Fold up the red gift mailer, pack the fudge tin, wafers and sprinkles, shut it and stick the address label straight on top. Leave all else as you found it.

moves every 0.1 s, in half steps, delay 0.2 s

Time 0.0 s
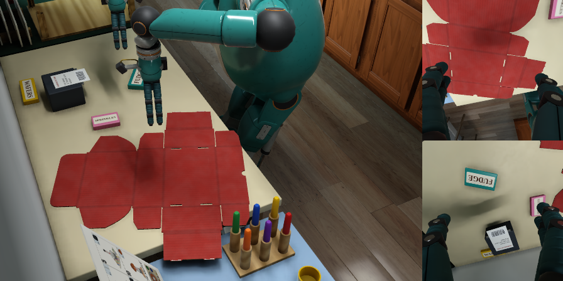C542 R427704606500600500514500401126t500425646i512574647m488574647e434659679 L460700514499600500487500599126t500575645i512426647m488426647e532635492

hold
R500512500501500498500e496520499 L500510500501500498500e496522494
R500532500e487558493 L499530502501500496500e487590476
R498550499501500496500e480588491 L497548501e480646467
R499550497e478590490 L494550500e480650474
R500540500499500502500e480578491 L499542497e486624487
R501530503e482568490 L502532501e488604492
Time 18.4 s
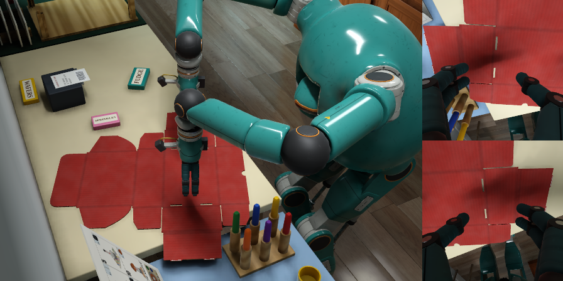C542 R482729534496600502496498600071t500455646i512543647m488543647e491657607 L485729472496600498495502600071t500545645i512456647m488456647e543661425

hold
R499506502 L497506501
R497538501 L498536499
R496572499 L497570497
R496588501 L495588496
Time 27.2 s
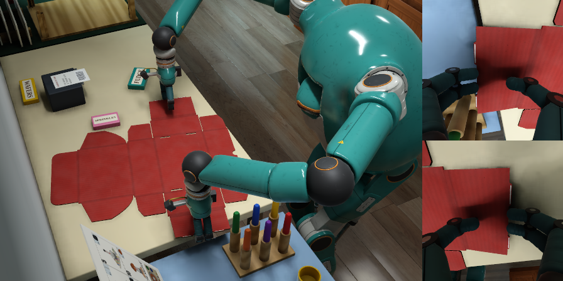C542 R465755581503600493480508598037t500473629i512527631m488527631e503669642 L490753452499600507478493597037t500527629i512473630m488473631e554672415

R505472472492498499500m500490496 L493474525508502503500
R506472470489500496500 L494474530510502501500
R507476468486500497500i500490497 L493476532514502503500
R507480467486498497500m500490497 L493480532514500503500i500508499
R508482465486498497500 L491484531514500503500m500508499
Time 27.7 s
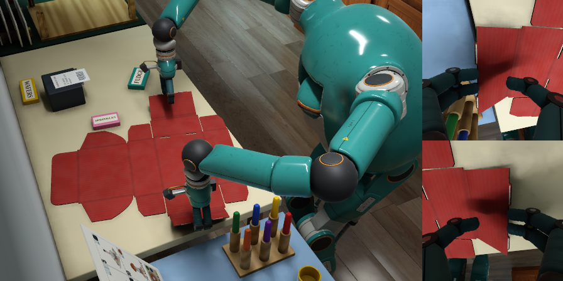C542 R465746577503599488481512597036t500473629i512526630m488527629e504666643 L490744456498599512479488597036t500527629i512474629m488474629e555669415

R508486465487498495500m500492500 L491488533514502503500i500505501
R507490467487498495500i500496501m500495501 L491490531514502503500i500502502m500504501
R506492470489500496500i500499503m500499503 L492490529512500502500i500499503m500501502
R505494479492500497500i500502504m500502504 L494492523i500497504m500498503
R499506502500500500500i500505505m500504505 L499504497501502498500i500495504m500496503
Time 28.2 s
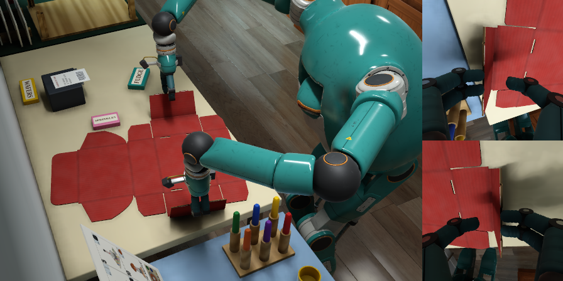C542 R467740571505598479480522595028t500473629i512518626m488518626e505665643 L489739462495598522479478595028t500527630i512482627m488481627e556668414

R495520528506500502500i500506504m500506504e504496506 L504520470496502499500i500494504m500495503
R492530540508500501500i500507504m500507504 L508530458492500497500i500494504m500495503e511500493
R494532536506498500500i500507504m500507504 L506530464492500497500i500495503m500495502
R497522522i500505503m500505503 L505518480i500497502
R498508506500500500500i500503501 L503506492m500498499
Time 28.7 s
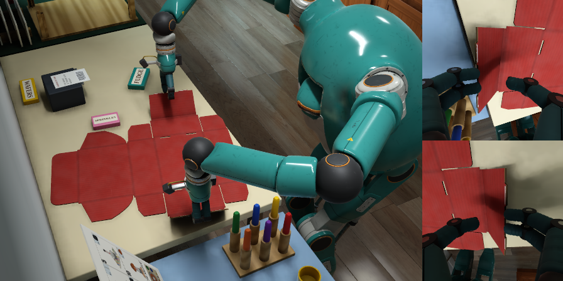C542 R466743575505598481480520596034t500473629i512524631m488524631e506665645 L489741458496598519479480596035t500527629i512474632m488476631e557668413

R500500500m500501499 Li500500499
Ri500499498m500499498 Li500501498
R501498496t500505500i500493498m500493498 L501500504t500495500i500507498m500505500
R514486477 L503486527
R532474458498500499500i500494499 L512474551502500501500m500505500
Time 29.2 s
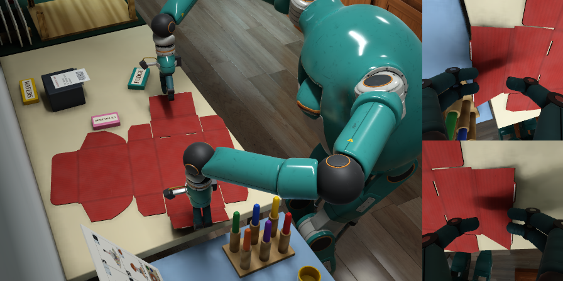C542 R466745577505598481480519596037t500473629i512527632m488527631e506665645 L490742456496598519479481596036t500527629i512473631m488474631e557669413

R558488457i500496500m500496500 L534488561504500501500t500498500i500504500m500504500
R575512467498500499500t500501500i500496500m500497500 L555512560t500498500i500503500m500504500
R587530482496500499500t500502500 L573528553504500499500t500498500
R589538493494500498500t500498500i500499500m500499500 L578538542506500500500t500501500i500501500m500501500e526506486
R580546501494500498500t500503498i500497498m500496498e514510520 L574546532506500500500t500497498i500504498m500503498e524506487
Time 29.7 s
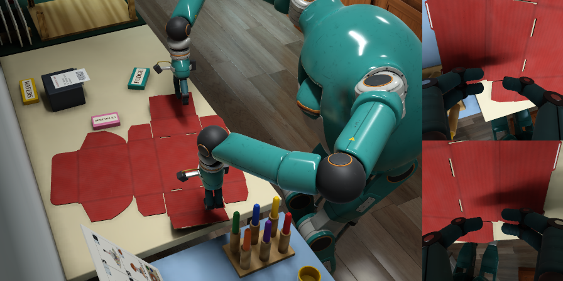C542 R480743568505598480480521596024t500478629i512519631m488519631e506664645 L499741470496598521480479596024t500522630i512481631m488481631e558668413

R566550504494500498500t500502500i500499500m500499500e510512514 L564548524506500500500t500498500i500501500m500501500
R540548501494500498500t500504499i500497499m500497499 L540548514t500497499i500503499m500503499
R515544499t500501501i500501501m500501501 L514546507t500499501i500499501m500499501
R503528497 L502528505
hold
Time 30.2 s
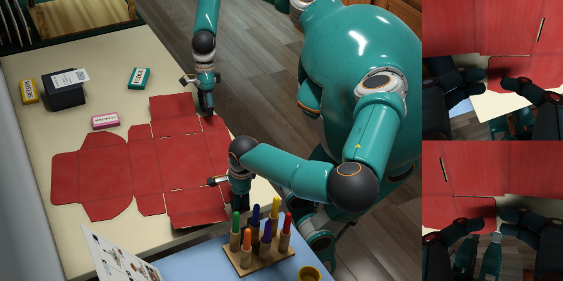C542 R497756568506597475480526595018t500481629i512516630m488516630e509668649 L515754477495597525480475595018t500519629i512483630m488484630e563670410

hold
Rm500501500
Ri500502501
R502504494m500502501 L499500504i500499500
R501504490 L497502509
R503504486 L496502511
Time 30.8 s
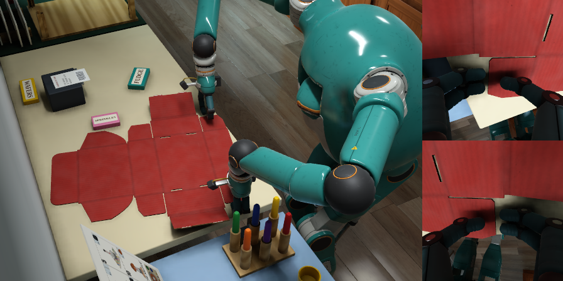C542 R497758567506597475480525595019t500481629i512517630m488517630e508670648 L515756477495597525480475595019t500519630i512483630m488482631e562672410

R503504486 L496502511
R505504485 L496502511
R505502485498502499500 L496500511
R505494487 L496492511502502501500i500500501
R505484487i500497500m500496500 L497482509i500502501
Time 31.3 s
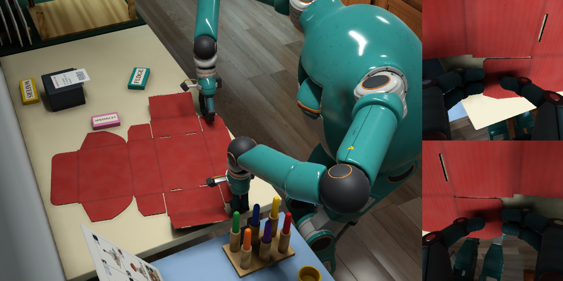C542 R498757565506597476480525595022t500481629i512520631m488520631e506670646 L514756480496597524480475595021t500519630i512481630m488481631e560673411

R502476488i500495499 L499474510m500505499
R503470486i500493498m500493498 L497470514i500506499m500507498
R504466482i500492498m500492497 L496468518i500507498m500508497
R503466478i500491497m500490497 L495466521i500508497m500509496
R506466470498498499500i500490497 L494468530i500509496m500510495
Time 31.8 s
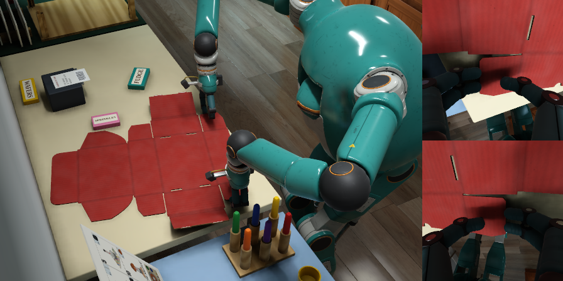C542 R498754563506597476481525595026t500481629i512523632m488524633e506669646 L514752481496597524480475595025t500519630i512477633m488477633e560671411

R506468464i500490497m500489496e485484476 L492470535i500509497m500510496
R509474456i500490497m500489497 L492474542i500509498m500510497
R508480452i500492499 L491482544
R508486452494500498500 L489488543506500500500
R510490455488500498500i500500503m500500502 L489488543512500502500i500499503m500500502
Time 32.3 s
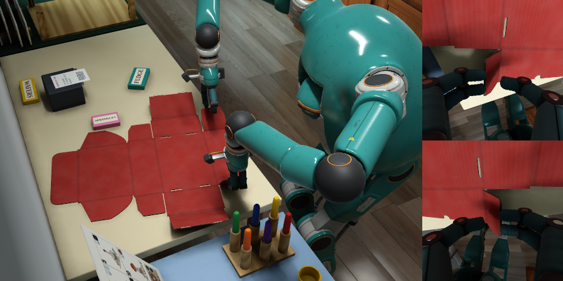C542 R499743557505597475481525595017t500481629i512515628m488515628e504664642 L512741488495597524480475595017t500519630i512485628m488485628e557668414

R509494456484500497500i500503503m500503503 L489492545518500504500i500497504m500498503e489504507
R508498458480500495500i500505503m500504503 L491498544520500503500i500496503m500495502
R508506458480500495500i500506503m500505503 L492506542520500503500i500495503m500495502
R508514458480500495500i500506503m500505502 L492514540520500505500i500495502
R507520462480500497500i500506503m500506502 L493524538520498505500i500495502m500497501
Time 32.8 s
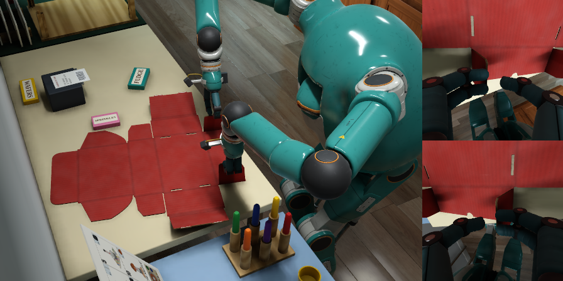C542 R502740546507594467482534592014t500481630i512512629m488512629e501666638 L510738498493594534481466592015t500519630i512487629m488487629e552669416

R506526466480500497500i500503501m500505502 L493530533520498505500i500495502
R504532470480500495500i500502500m500502500e497532497 L494534530520500503500
R505536474482500496500e497532497 L495536526518500504500
R503538478488500498500 L497536522509500503500
R503536484i500501499 L497534516504500501500i500499500
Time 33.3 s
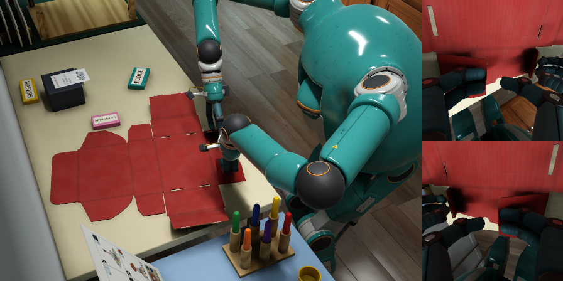C542 R504746534511585448484553583021t500481629i512518631m488519632e499674636 L508745510490585552482447583020t500519630i512482631m488482631e551678417

R501522492 L497522508
Ri500501500
hold
L501508503
Li500499501
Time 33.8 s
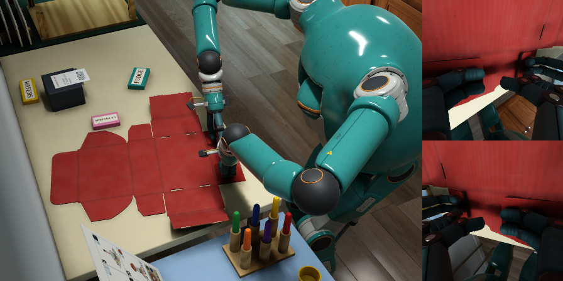C542 R505752531512582444484557581020t500481629i512518630m488517630e498679634 L507750513488582555483443581020t500519630i512482631m488482631e549683418

R501506498i500502502 L501504503e500498500
R500490506 L502488494e506486496
R497470514500500500500 L503470484501500498500
R497458522508500503500 L504460476492500497500
R496460528518500504500 L505460472482500496500
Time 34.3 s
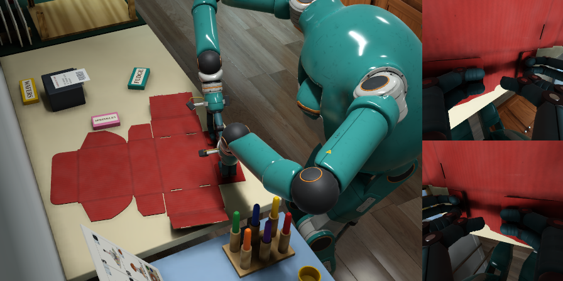C542 R505752531512583445484556581020t500481629i512518630m488518630e499679635 L507750513489583555483444581020t500519630i512482631m488482631e549681418

R493466533522500503500i500499500 L507466468479500495500
R493472533522500503500t500496500i500503500m500504500 L507472467478500497500t500502500i500499500m500498500
R496476524522500503500t500488500i500512499m500513500 L510486472475500504500i500499499
R498480512524500504500t500484505i500520509m500520509 L512500479472498514500
R497484508526498505500t500482513i500522516m500522516e485468463 L513506481473496518500
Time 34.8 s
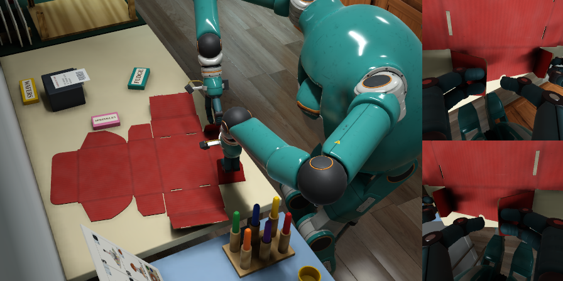C542 R503742540509590458482543589022t500480629i512519631m488519631e500669637 L509740504491590542481457588021t500519630i512481631m488482631e551672417

R496484505526498505500t500485515i500515514 L513508481473496518500
R488486498524500504500i500507507m500507507 L512508483471496517500
R478490490523500506500 L512508483471496517500e474492520
R465496479519500507500t500499501 L512506483473496516500
R456500468513500505500 L510508484473496516500
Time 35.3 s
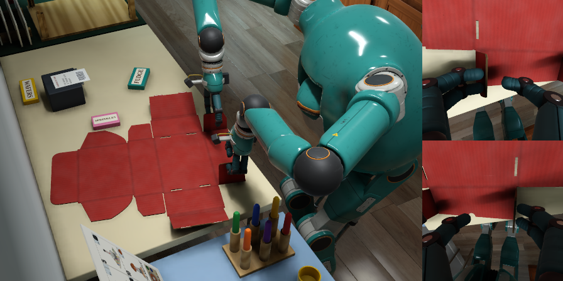C542 R501737542505598480480521596070t500457644i512544646m488544646e497662627 L512741498476596517483479596024t500521630i512480630m488480631e548669419

R451502464511500504500t500499499 L503518486479496512500
R449504463511500504500t500499500 L496524492487498508500t500495500i500504500m500505500
R451508464511500506500 L498518495t500494500i500505500
R456512468511500506500 Lm500505500
R462522474509500505500 Lt500496500i500505500m500505500
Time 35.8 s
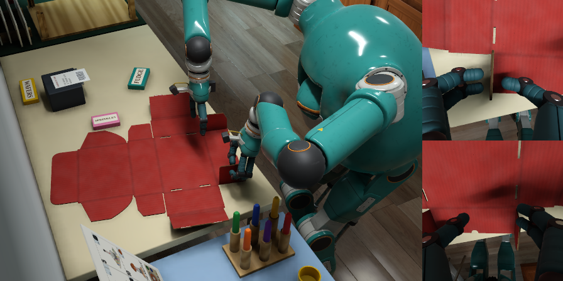C542 R489737534501600494480506598072t500455645i512544647m488544646e492661611 L513745494464593496481497598022t500520630i512481630m488481631e541671425

R471532479507500505500 L500500500500500500500i500505500m500505500
R483540488e497516471 Lt500497500i500505500m500505500
R493544495 Lt500497500i500505500m500505500
R498544499 Lt500496500i500505500m500505500
R500546500500500500500 Lt500496499i500505500m500505499
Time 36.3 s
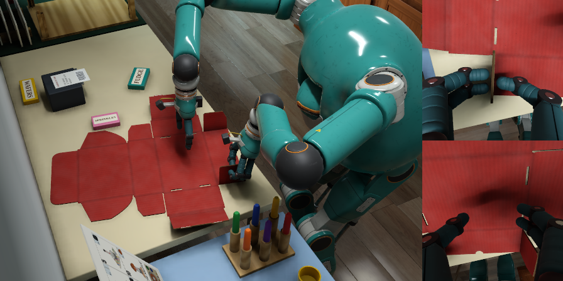C542 R480744528497600502480498598072t500455646i512544647m488544646e491665599 L513745494463593495481497598008t500514630i512488630m488488631e541671425

R500534500 Lt500496499i500505500m500505499
R500524500 Lt500499498i500501499m500502499
R500520500 Lt500494496i500504497m500505497
R500520500 Lt500490492i500507494m500508494
R499522502 Lt500488492i500509494m500509494
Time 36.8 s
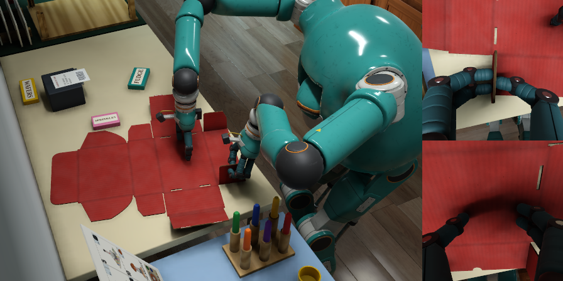C542 R480754528497600501480498598072t500455645i512544647m488544646e490671597 L513746494463593496481497598000t500510630i512493631m488493631e541671425

Lm500510494
Li500509495
Rt500498500i500499500m500498501 L499500502
L499498502501500498500
L492496497503500484500
Rt500498501i500499500m500497501 L486490497506500470500
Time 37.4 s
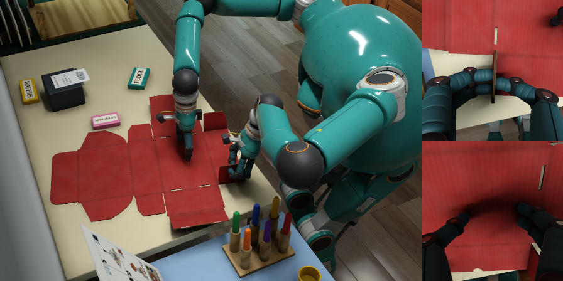C542 R480754527497600501480498598072t500456645i512545646m488545646e490671597 L513746494463593495481497598000t500509629i512494630m488494630e541671425

L480488497508500465500
Rm500497502 L476488496509500463500
L474488495508500465500
Rt500498501i500499500 L472490496508500465500
Rt500498501m500497502 L468490495508500465500
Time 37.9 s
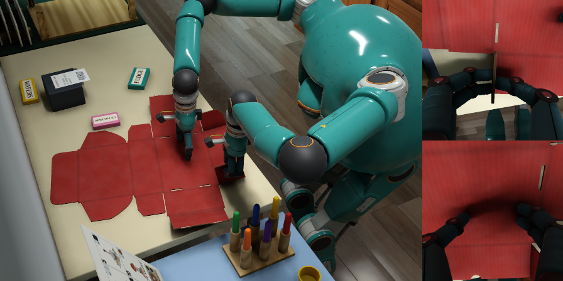C542 R480754528497600501480498598072t500455645i512544646m488545646e490671597 L510744493492600501480497598000t500509629i512494629m488494630e542668425

L464492494509500463500
L461496495509500463500
L460500494506500464500
L456506493506500466500
L454514492505500468500
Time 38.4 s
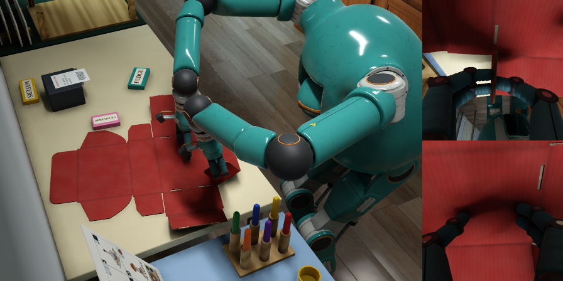C542 R480754527497600501480498598072t500455646i512544646m488544647e490671597 L503742492526596509479497598000t500509629i512494630m488494630e536671430

L455520490505498472500
L458526492504498476500
L466530494502500482500
Rt500498500 L472530495502500488500
L482522496
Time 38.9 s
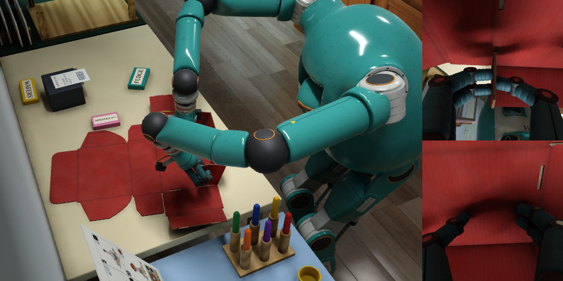C542 R480754527497600501480498598072t500455646i512544646m488544647e490671597 L494745490552585514479497598000t500509629i512494630m488493629e527679443

hold
L496508499
Rm500498500
Rt500503496i500496494m500495495 L498506499t500492495i500508495m500508497
R502516501500500500500t500505493i500495493m500495493 L506496500496500505500t500497498i500503498m500503499
R500504500500502500500t500507492i500492489m500490489 L515486501496500511500t500501500i500499500m500499500e513472469
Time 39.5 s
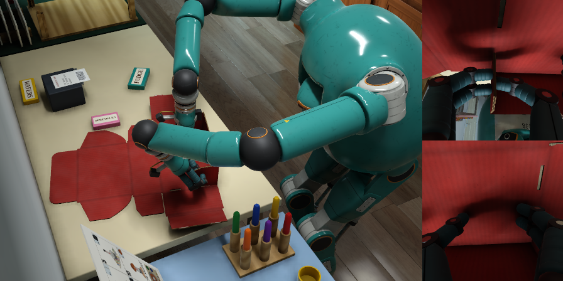C542 R480754527497600502480498598072t500455645i512543646m488544646e490671597 L491748489555582515479497598000t500509629i512494630m488493629e524683449

R499482502t500513489i500489489m500488488 L522482503495500513500t500502500i500498500m500498500
R500460500t500511490i500489491m500489491 L527482503495500513500t500503500i500496500m500497500
R500452500t500508493i500490495m500490495 L528486504497500514500t500504500i500495500m500496500
R500450500t500504497i500492498m500491498 L527486503498500512500t500504500i500495500m500496500
R497446503t500503499m500494499 L522480503498500512500t500507500i500492500m500492500
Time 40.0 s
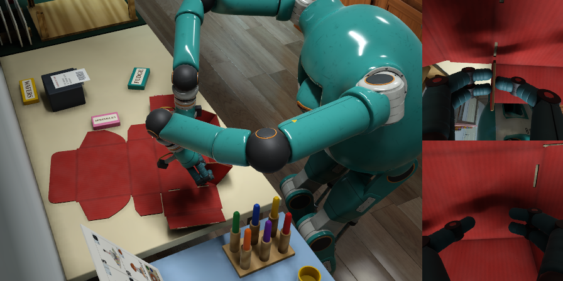C542 R480750528497600501481498598046t500467633i512530632m488530632e490669598 L495744490547587512480498598003t500511629i512492631m488491630e527677441

R494446511498500499500t500504500i500495500m500495500 L514470503498500512500
R482448528494500498500t500507500i500495500m500495500 L497454497498500512500
R468456544491500497500e508478556 L476446490500500513500m500497501
R455474563486500493500e512490576 L454458475504498518500
R447494573484500492500t500503500 L437476461507498528500t500500501
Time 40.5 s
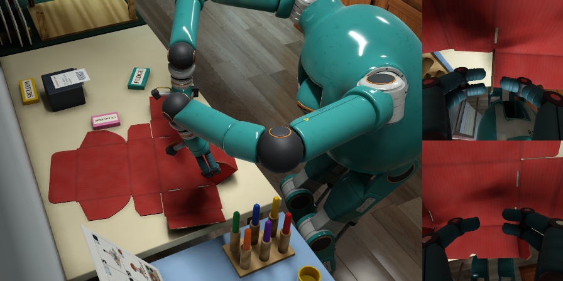C542 R476734532497600498481501598027t500475629i512520630m488520631e491662603 L498734490534593510480497598019t500519629i512483631m488483630e532670435

R441510577483500494500t500503500 L429494450510498533500
R438518569482500496500t500503500 L427510447510498533500
R435532558485500495500t500503498i500496498m500496498 L426528445510496531500e519516477
R433546546487500495500t500501500i500499500m500501500 L424542446510498527500e508522488
R434560532490500499500m500501500 L427560449509498518500
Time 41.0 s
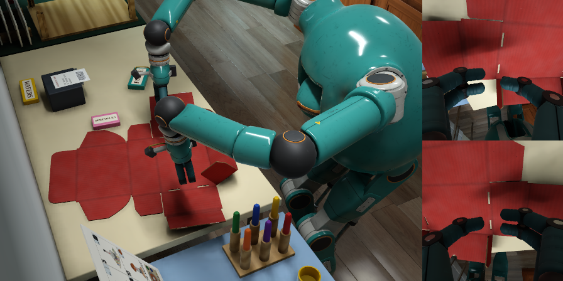C542 R461735550503598483482518597021t500480629i512518630m488518631e495664624 L480731478508598518481484597020t500519630i512482631m488482631e537667429

R436566518494500500500i500502501 L434570458507498509500
R448566509496500501500 L446574466505500504500
R463560504 L457572477503500503500
R481552500 L476562490
R495540496500500500500 L491548501
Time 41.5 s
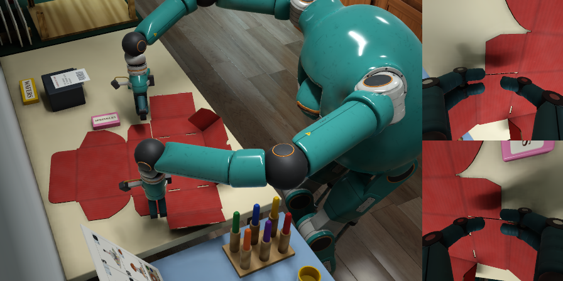C542 R445751557506597475482525595020t500481629i512518630m488518630e494676623 L462748466497597525482475595020t500519630i512482631m488482631e535678431

R501522498 L499526504
hold
R500506500 L500506500502500501500
Rm500500501 Li500499501
hold
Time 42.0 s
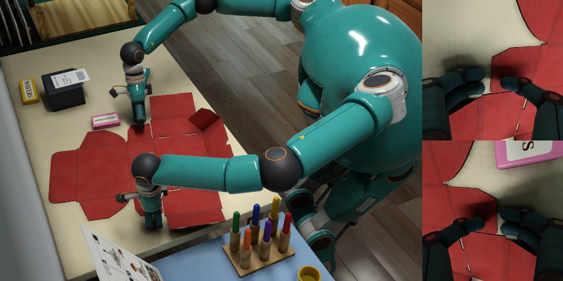C542 R444758556505597475482525595020t500481629i512518630m488518630e493681620 L459756466495597525482475595020t500519630i512483630m488482630e533684434

R501506498i500500501 L499506502
R501506492 L497506508
R503504486498502499500 L494506517
R502504482 L493506521i500499501
R502504482 L493504521501502498500
R503494486 L495494515m500500501
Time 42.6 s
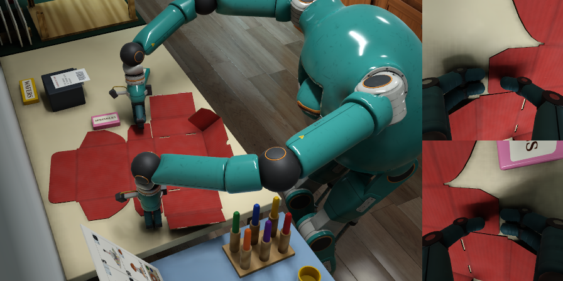C542 R444758555505597476483525595020t500481629i512518631m488518631e493681619 L459756467495597525482475595020t500519630i512482630m488482630e532684435

R503484486 L495484513
R503474486 L497476514m500503500
R503468484i500496499m500496499 L499468515i500504499m500505498
R505466480i500495498m500494498 L498466518i500506499m500506498
R506466477i500494498 L496466524i500507498m500507497
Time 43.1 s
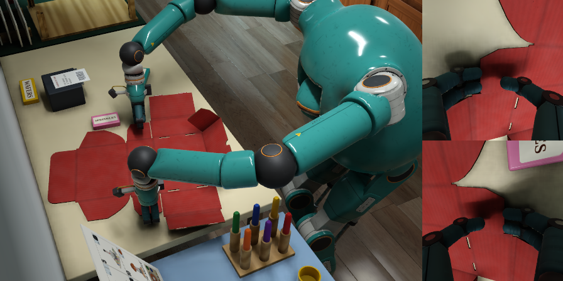C542 R444755553505597476483525595024t500481629i512522632m488522632e493680619 L457753469496597524482475595025t500519630i512478632m488477633e531683436

R507466468i500493497m500493497 L495466532m500508497
R509468463i500493497m500492497e496480482 L495468539i500508497m500509496
R509472456e494480475 L492474546i500508498m500509497
R510480453i500495499m500494499 L493482550
R510488453492500497500 L491488550508500501500
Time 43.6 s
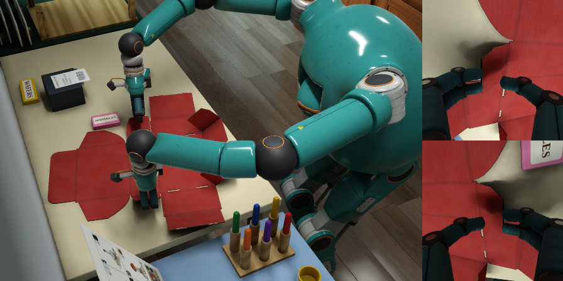C542 R444746550505597476483525595023t500481629i512520631m488520631e492675617 L457744472496597524482476595023t500519630i512479631m488479631e530678437

R510492455489500496500m500499501 L492494548513500500500i500500502m500501501
R510496455484500497500i500502502m500501502 L492498546516500502500i500498503m500499502
R510500455482500496500i500503503m500503503 L492502546518500502500i500496504m500497503
R509506456480500495500i500504503 L493508544520500503500i500495504m500496503
R508514458480500497500i500504503m500504503 L494516542520500503500i500494504m500495503
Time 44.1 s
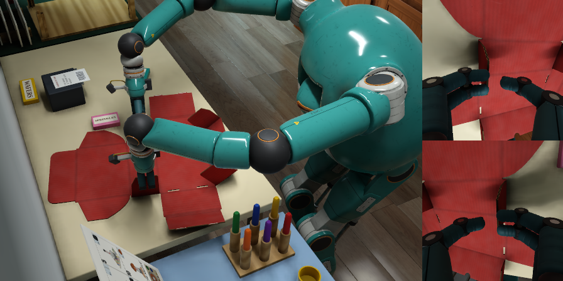C542 R446741538506595470483531594015t500481630i512513628m488513628e491674612 L455739485495595530482469593014t500519630i512488628m488488628e527678441

R507524462480500497500i500505502m500504502 L496524537520500503500i500494503m500495502
R507530467480500497500i500503501m500505502 L496528535520500503500i500495501m500497500
R507532468480500495500i500501499m500504501 L495534532520500503500
R505534472482500496500 L496536528518500504500i500497500
R503538478488500498500m500501500 L497538522512500502500
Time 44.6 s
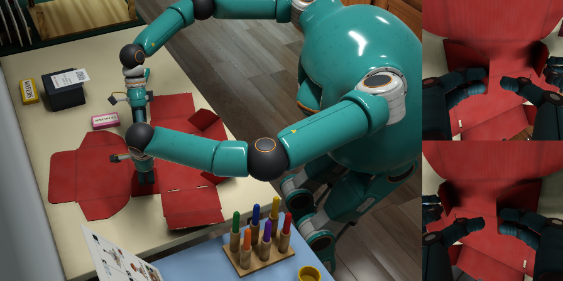C542 R449745526509587451485550585020t500481629i512518631m488517631e491682611 L453743497492587549484450585020t500519630i512482632m488482631e527685443

R503532484 L498530516i500499500
R500504500 L499502502500500500500i500500499
R498476512m500500499 L503480491i500501500
R499476510 L501480490
R499490504m500499499 L502492494
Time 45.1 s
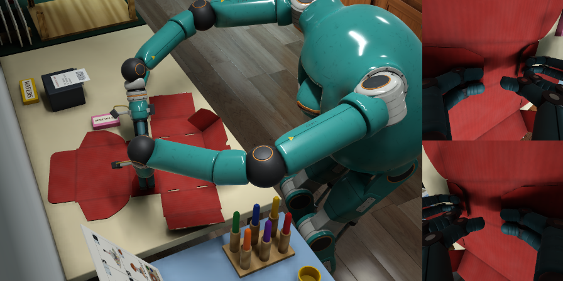C542 R450751521511582444486557581021t500481629i512518630m488519631e492689609 L452749502490582556485443581021t500519630i512480631m488482631e527691444

Rm500499500 Li500501500
hold
R499498502502500501500 L499498497498500499500i500501500
R498484512510500501500 L500484487490500499500
R496470524518500504500 L504470476482500498500
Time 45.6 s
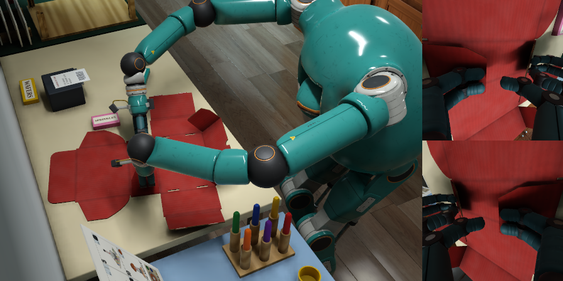C542 R449748522511582444486557581020t500481629i512518630m488518630e492687610 L452747500490582556485443581020t500519630i512481631m488482631e528690443

R495468532521500505500 L507466468478500497500e498452495
R496472535522500503500t500496500i500505500m500505500 L506472464477500494500t500502500i500498500m500498500
R496478524525500502500t500487500i500513500m500513500 L500486468476502490500
R497482514527500503500t500483506i500521510m500521510 L497502471473502486500
R497482508528500505500t500481514i500517515m500517515 L495508473472502484500
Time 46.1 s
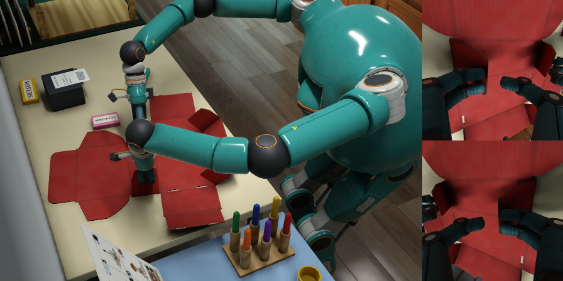C542 R448742529508590457484544589021t500480629i512519630m488518630e491678611 L453740493493590542483457589021t500519630i512482631m488482631e527681442

R502482507528500505500t500486514m500511512 L495508473472502484500
R518486502524500504500i500506507m500506507 L496508475471504486500
R537492498521500505500i500504503m500504503 L495510477471504486500
R553496493518500504500e502470494 L498518482479502488500
R563500490514500503500m500502501e503470497 L501524490486500493500t500495500i500505500m500504500
